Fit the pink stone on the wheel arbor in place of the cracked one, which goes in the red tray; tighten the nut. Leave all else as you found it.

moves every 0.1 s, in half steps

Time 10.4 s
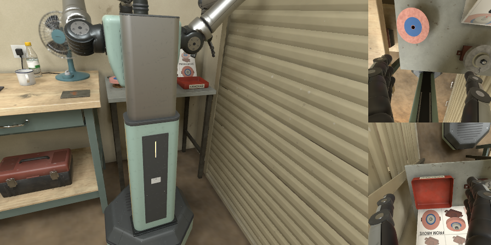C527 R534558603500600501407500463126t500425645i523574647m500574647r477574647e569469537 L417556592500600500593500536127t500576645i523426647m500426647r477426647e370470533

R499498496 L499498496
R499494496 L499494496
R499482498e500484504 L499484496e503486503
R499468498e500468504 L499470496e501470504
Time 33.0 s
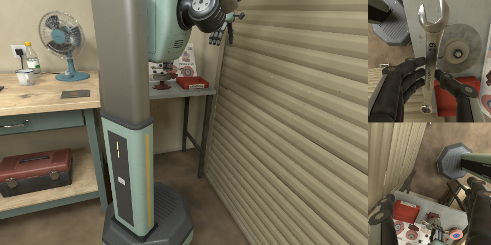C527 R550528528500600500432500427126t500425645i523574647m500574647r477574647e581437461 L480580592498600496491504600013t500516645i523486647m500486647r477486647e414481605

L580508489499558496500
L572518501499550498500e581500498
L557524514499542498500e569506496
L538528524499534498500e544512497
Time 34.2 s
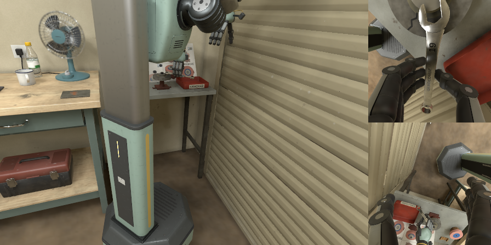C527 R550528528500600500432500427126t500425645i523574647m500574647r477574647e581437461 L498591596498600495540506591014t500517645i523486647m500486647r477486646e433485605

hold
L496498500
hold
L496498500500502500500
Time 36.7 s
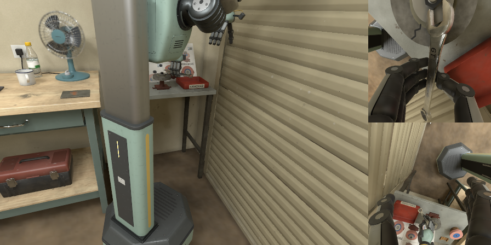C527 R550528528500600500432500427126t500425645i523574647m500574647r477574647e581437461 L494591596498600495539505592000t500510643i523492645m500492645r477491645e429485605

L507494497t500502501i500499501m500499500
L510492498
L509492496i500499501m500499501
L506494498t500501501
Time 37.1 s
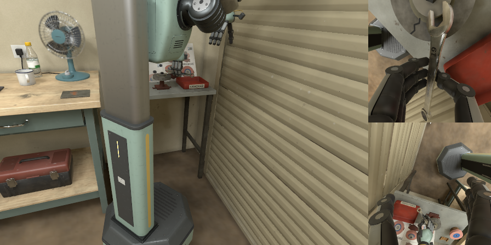C527 R550528528500600500432500427126t500425645i523574647m500574647r477574647e581437461 L496590596498600495539505592004t500512644i523491646m500491646r477491646e431484605

Li500499500
hold
Lr500499501
Lt500498499i500501500r500500501
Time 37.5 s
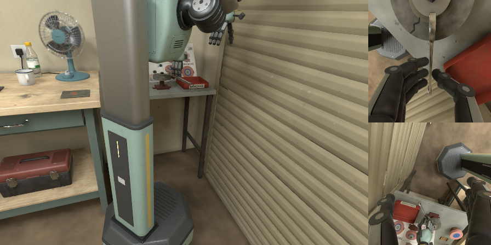C527 R550528528500600500432500427126t500425645i523574647m500574647r477574647e581437461 L496590596498600495539505592005t500513645i523490646m500491646r477490646e432484605

Lt500493497i500504499m500503499r500503499
Lt500489495i500506498m500506498r500506498
Lt500500501i500500501m500500501r500501500
Lt500500502i500501501m500502501r500503501
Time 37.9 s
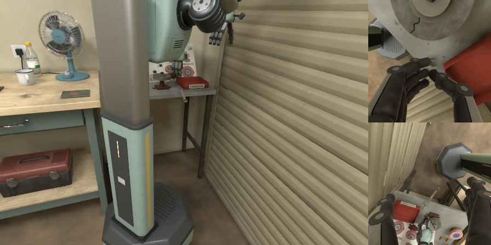C527 R550528528500600500432500427126t500425645i523574647m500574647r477574647e581437461 L496590596498600495539505592000t500507643i523494645m500492646r477494645e431484605

Lt500499502i500502501m500504500
Lt500499500i500501500m500502499r500501500
Lt500494498i500503499m500504498r500503499
Lt500497499i500502500m500503499r500501500
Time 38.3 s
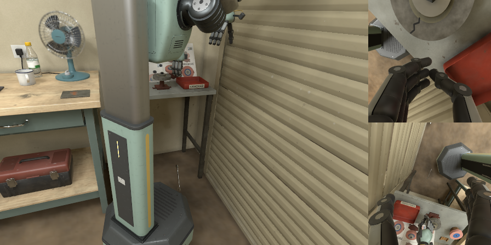C527 R550528528500600500432500427126t500425645i523574647m500574647r477574647e581437461 L496590596498600495539505592000t500507644i523495646m500493647r477496646e431484605

Li500501500r500501500
Lt500498499
Lm500504499
hold
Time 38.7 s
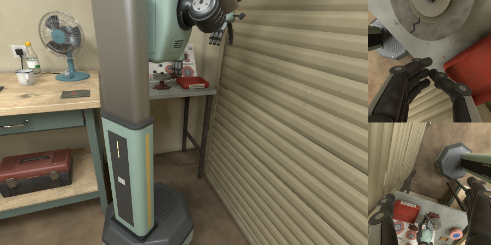C527 R550528528500600500432500427126t500425645i523574647m500574647r477574647e581437461 L496590596498600495539505592000t500507645i523496646m500493647r477496646e431484605

hold
hold
hold
hold
B499496495
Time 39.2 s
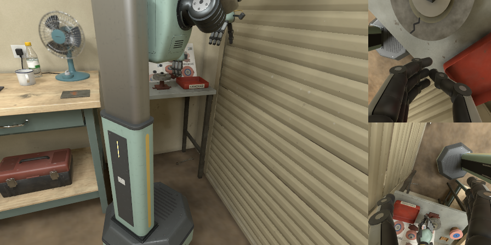C527 R550528528500600500432500427126t500425645i523574647m500574647r477574647e581437461 L496590596498600495539505592000t500507645i523496646m500493647r477496646e431484605

B496486483
B492473468
B488460453
B484451442
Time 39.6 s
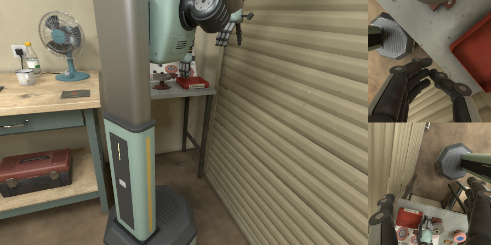C527 R561528512501600499426500433126t500425645i523574647m500574647r477574647e587437441 L513590585498600495547505588000t500507645i523496646m500493647r477496646e451484599

B482445435
B481444432
B481445433
B483450439
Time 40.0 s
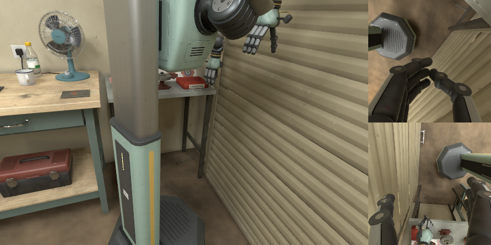C527 R581528474500600500415500447126t500425645i523574647m500574647r477574647e593437396 L547589554497600496562505579000t500507645i523496646m500493647r477496646e491484577

B486458448
B490470462
B494481477
hold
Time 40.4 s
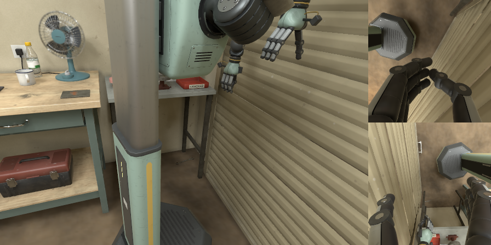C527 R591528441500600501408500460126t500425645i523574647m500574647r477574647e592436369 L568589526496600497572505569000t500507645i523496646m500493647r477496646e512484561

hold
hold
hold
hold
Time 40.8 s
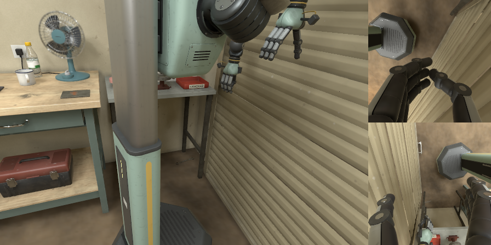C527 R590528444500600500408500460126t500425645i523574647m500574647r477574647e592437369 L568590528497600496572505569000t500507645i523496646m500493647r477496646e512484561

hold
hold
hold
hold
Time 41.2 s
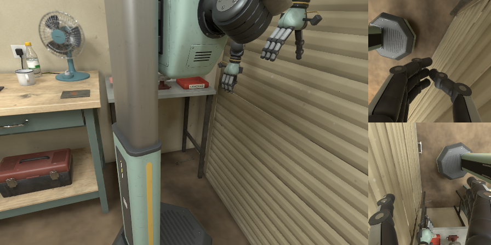C527 R590528442500600500408500460126t500425645i523574647m500574647r477574647e592437369 L568589526496600497572505569000t500507645i523496646m500493647r477496646e513484561

hold
hold
R497504497 L499502496
R499510496e501512504 L499510498e502512499
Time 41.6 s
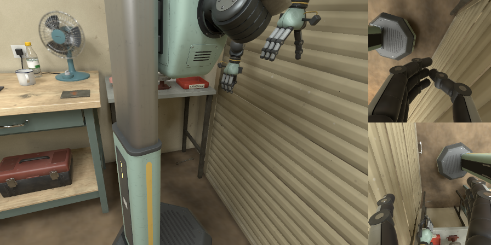C527 R590529442500600500408500460126t500425645i523574647m500574647r477574647e592437369 L568590527497600496572505569000t500507645i523496646m500493647r477496646e513485561

R499516498e501522502 L497516499e502520499
R498522501e501528502 L497522499e502526499
R496528501e501530504 L498528501e502532499
R497534499e501536504 L498534501e502538499
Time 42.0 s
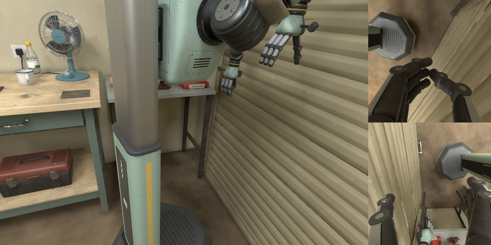C527 R590534442500600500408500460126t500425645i523574647m500574647r477574647e592442369 L568595527496600496572505569000t500507645i523496646m500493647r477496646e513490561

R497540497e501540504 L497540499e504542499
R497546499e504542505 L499546498e504546499
R497548499e505544507 L499548498e504548499
R497546499e504544505 L497544499e504546499
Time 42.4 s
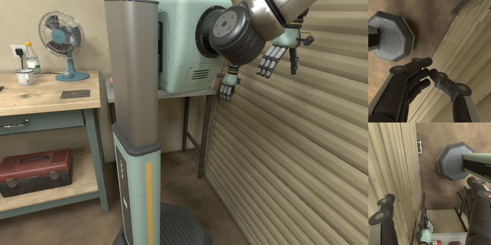C527 R590544442500600500408500460126t500425645i523574647m500574647r477574647e592452369 L568606527496600496572505569000t500507645i523496646m500493647r477496646e513500561

R497542499e503542503 L497542499e502542499
R497540499e501542504 L497540499e502542499
R497538499e501542502 L497538499e502542499
R497538499e501542502 L499536498e502542499
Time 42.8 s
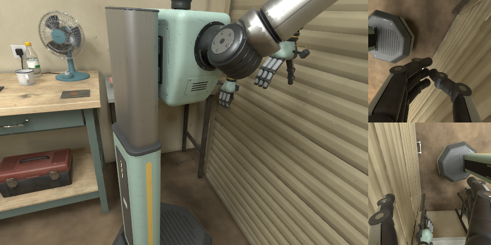C527 R590552442500600500408500460126t500425645i523574647m500574647r477574647e592461369 L568614527496600496572505569000t500507645i523496646m500493647r477496646e513509561

R497540499e501542504 L499538498e502542499
R499542498e501542504 L497542499e504544499
R499538498e501540504 L498540501e502542499
R497536499e501540504 L498538501e502540499
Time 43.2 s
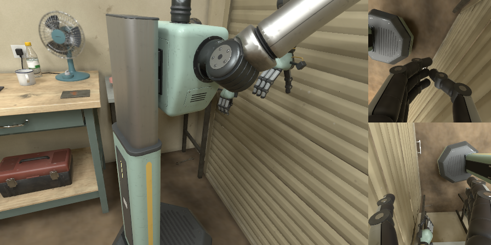C527 R590561442500600500408500460126t500425645i523574647m500574647r477574647e592470369 L568623527496600496572505569000t500507645i523496646m500493647r477496646e513518561

R497540499e501542504 L497540499e502542499
R497540499e501542504 L499538498e502542499
R497538499e501540504 L499538498e502542499
R497538499e501540504 L497538499e502540499
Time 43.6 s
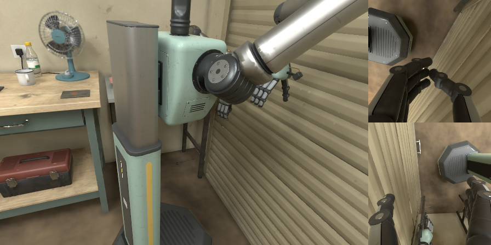C527 R590571442500600500408500460126t500425645i523574647m500574647r477574647e592479369 L568633527496600496572505569000t500507645i523496646m500493647r477496646e513527561

R497538499e501540504 L497538499e502540499
R498536501e501540504 L500536500e502540499
R498540501e501542504 L498540501e502544499
R497542499e501542504 L497540499e502544499
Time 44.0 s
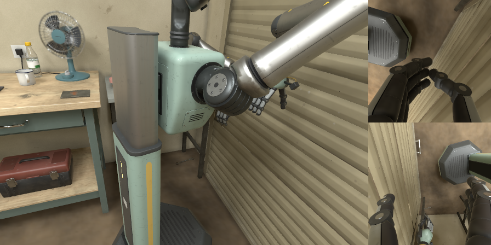C527 R590579442500600500408500460126t500425645i523574647m500574647r477574647e592487369 L568640527496600496572505569000t500507645i523496646m500493647r477496646e513536561

R497540499e501542502 L497540499e502542499
R499540498e501542502 L499540498e504542499
R499540498e501542502 L499540498e502542499
R497542499e503544503 L500542500e502544499
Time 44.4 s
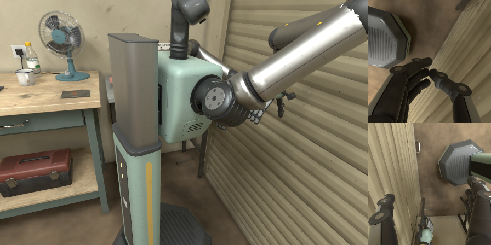C527 R590588442500600500408500460126t500425645i523574647m500574647r477574647e592497369 L568650527496600496572505569000t500507645i523496646m500493647r477496646e513545561

R497538499e501542504 L498538501e502542499
R497538499e501542504 L497540499e502542499
R497540499e501542504 L497540499e502544499
R497540499e501542504 L497538499e502542499
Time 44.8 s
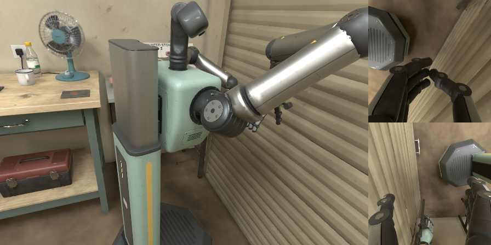C527 R590599442500600500408500460126t500425645i523574647m500574647r477574647e592506369 L568660527496600496572505569000t500507645i523496646m500493647r477496646e513554561

R500538500e501540502 L500536500e502540499
R500540500e501542504 L500542500e504544499
R497540499e501542504 L499542498e502544499
R497540499e501542504 L497540499e502542499
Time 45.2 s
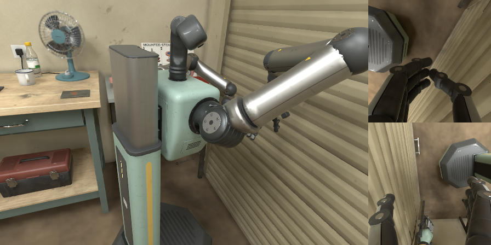C527 R590606442500600500408500460126t500425645i523574647m500574647r477574647e592515369 L568668527496600496572505569000t500507645i523496646m500493647r477496646e513563561

R497540499e501542502 L497538499e502542499
R497542499e501542504 L498540501e502544499
R497538499e501540502 L500538500e502542499
R499538498e501540502 L499538498e502540499
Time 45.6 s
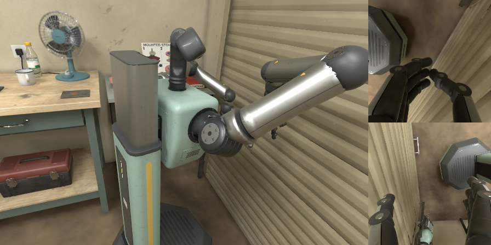C527 R590617442500600500408500460126t500425645i523574647m500574647r477574647e592524369 L568678527496600496572505569000t500507645i523496646m500493647r477496646e513572561

R500540500e501542504 L499540498e502542499
R498538501e501542502 L497538499e502542499
R497530499e498540501 L498532501e500538500
R497524499e497536499 L498524501e500532500
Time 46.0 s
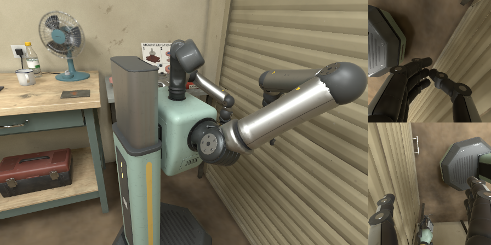C527 R590625442500600500408500460126t500425645i523574647m500574647r477574647e592533369 L568686527496600496572505569000t500507645i523496646m500493647r477496646e513581561

R497520499e501526502 L499518498e500524500
R497514499e501514504 L499512498e502516499
Re501506504 L498508501
R500502500
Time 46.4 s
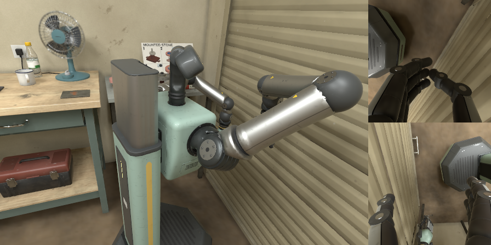C527 R590628442500600500408500460126t500425645i523574647m500574647r477574647e592537369 L568689527497600496572505569000t500507645i523496646m500493647r477496646e513584561

R500500500
hold
hold
hold
R497504499 L499502498
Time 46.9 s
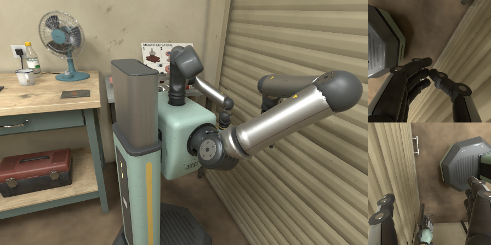C527 R590628442500600500408500460126t500425645i523574647m500574647r477574647e592537369 L568690527496600496572505569000t500507645i523496646m500493647r477496646e512584561

R497510499e501512502 L499508498e504512499
R497516499e501520502 L500516500e502520499
R500522500e501526502 L498522501e502526499
R500526500e501530502 L498528501e502530499
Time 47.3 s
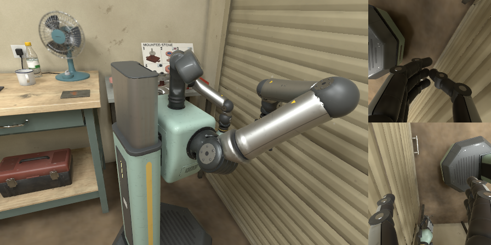C527 R590632442500600500408500460126t500425645i523574647m500574647r477574647e592540369 L568693527496600496572505569000t500507645i523496646m500493647r477496646e513588561

R497534499e501536502 L499534498e502536499
R497540499e501540504 L499540498e502542499
R497546499e504544505 L499546498e504546499
R498550501e507546506 L498552501e504550499
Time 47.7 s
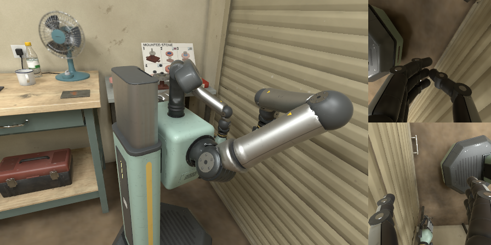C527 R590642442500600500408500460126t500425645i523574647m500574647r477574647e592549369 L568704527496600496572505569000t500507645i523496646m500493647r477496646e513597561

R500548500e504544505 L498548501e502548499
R499542498e501542502 L499540498e502542499
R497540499e501542502 L499538498e502542499
R497540499e501542502 L499540498e502544499
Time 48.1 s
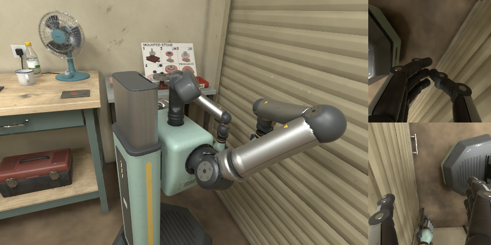C527 R590651442500600500408500460126t500425645i523574647m500574647r477574647e592558369 L568712527497600496572505569000t500507645i523496646m500493647r477496646e513606561

R497540499e501542502 L498540501e502544499
R499540498e503542501 L498540501e502542499
R500538500e503540503 L500538500e502540499
R498536501e501538504 L499536498e502540499
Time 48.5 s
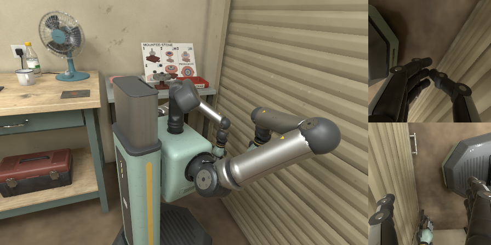C527 R590661442500600500408500460126t500425645i523574647m500574647r477574647e593567369 L568723527497600496572505569000t500507645i523496646m500493647r477496646e513616561

R497536499e501540502 L499536498e502540499
R499538498e501542502 L498538501e502542499
R500540500e501542502 L500540500e502542499
R498542501e501542504 L500542500e502544499
